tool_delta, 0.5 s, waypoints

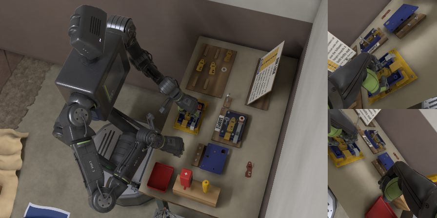R -74 1665 682, -1 100 0, 100 1 8, 0, tips 21 44 80, 18 47 124, 6 44 74, -10 40 66, -22 39 60. L -11 1728 881, -3 100 7, -93 -5 37, 10, tips 17 -28 107, 18 -64 108, 7 -44 68, -10 -41 60, -21 -40 54. Base. Camera 1755, -6 88 47, 100 7 0

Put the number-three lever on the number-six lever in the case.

R500500500500500500500t500500500i500501501m500500500r500500500l500500500 L500500508496500500490t499498498i500505498m500500500r500500500l500500500 B500500500
